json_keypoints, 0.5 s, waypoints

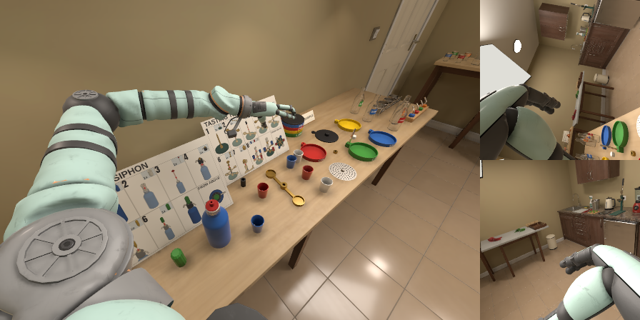R 501 -578 618, 80 24 -56, 29 -96 1, 81, tips 13 -10 103, 18 89 104, 3 90 105. L 600 254 340, 67 -22 -71, -24 84 -49, 81, tips 13 11 103, 18 -88 105, 3 -90 105. Base. Head 34 38. Camera 99 48 645, 60 44 -66, 56 -83 -4
{"right": {"points": [404.9, -606.1, 684.3, 486.0, -529.7, 617.1, 515.2, -626.0, 618.1], "thumb": [12.6, -10.4, 103.3], "index": [17.8, 89.0, 104.3], "middle": [3.4, 89.6, 105.3]}, "left": {"points": [519.3, 280.0, 424.8, 587.6, 296.2, 315.3, 611.9, 211.7, 364.1], "thumb": [12.7, 10.8, 103.1], "index": [17.6, -88.2, 104.5], "middle": [3.3, -89.8, 105.1]}, "base": [0.0, 0.0, 0.000], "head": [0.601, 0.670]}

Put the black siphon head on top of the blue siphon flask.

{"right": {"points": [404.1, -604.9, 685.3, 485.1, -528.5, 618.1, 514.3, -624.8, 619.1], "thumb": [12.6, -10.3, 103.3]}, "left": {"points": [445.4, 493.1, 431.2, 474.8, 575.7, 335.0, 510.9, 483.1, 319.2], "thumb": [12.7, 11.0, 103.5], "index": [17.2, -88.7, 104.6], "middle": [3.9, -89.8, 104.9]}}
